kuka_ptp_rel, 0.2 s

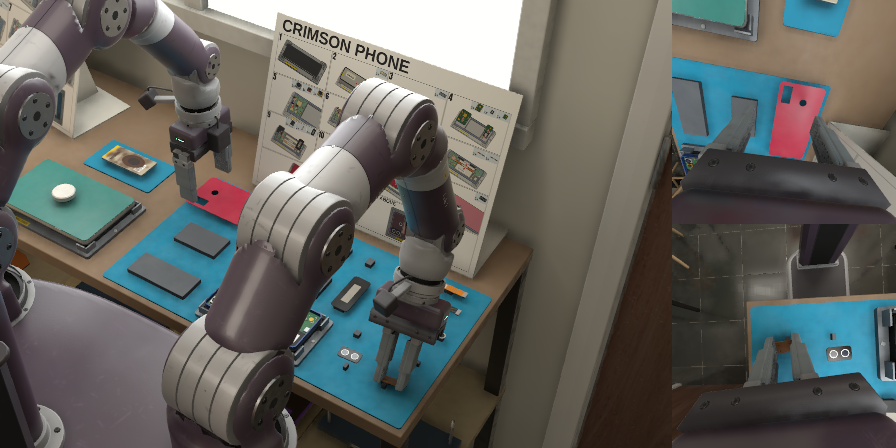R joints 4 45 23 89 -3 49 -7, 368 -218 18, -46 -2 -89, -11 99 4, 22. L joints 3 43 18 79 0 39 -95, 525 216 68, 0 0 -100, 100 -2 0, 78. Torso joints 718. Base. Camera -397 -586 1066, 63 38 -67, 52 -85 1

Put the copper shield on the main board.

R: PTP_REL {A1 -0.18, A2 -3.40, A3 -0.46, A4 2.10, A5 0.22, A6 1.54, A7 -0.64}
R: GRIP(20.6)
L: PTP_REL {A1 0.01, A2 -0.11, A3 0.05, A4 0.13, A5 0.01, A6 -0.08, A7 -0.02}
